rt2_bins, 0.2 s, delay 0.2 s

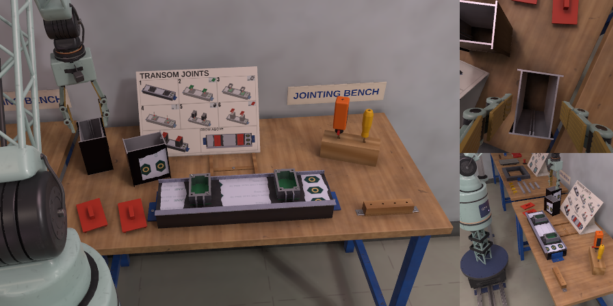R 516 572 170, 0 0 -100, -85 52 0, 89. Base. Camera -130 -600 993, 60 52 -61, 64 -77 -3

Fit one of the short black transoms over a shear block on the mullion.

0 127 128 118 128 128 128 126 128 128 128
